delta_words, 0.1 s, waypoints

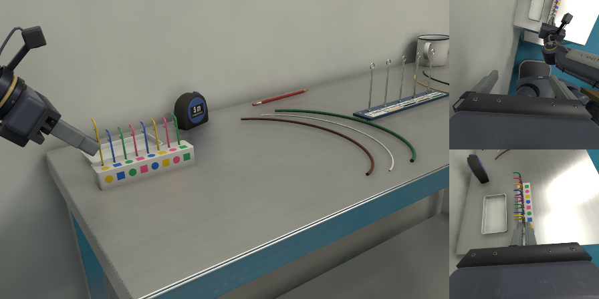R -216 222 577, 60 71 37, 52 1 -86, 5. L -461 -87 538, 13 99 11, 65 0 -76, 110. Camera 1089, -2 39 92, 100 6 0

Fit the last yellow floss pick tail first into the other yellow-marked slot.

R down 10 tipaway 0 close 5 L right 1 near 1 tipaway 0
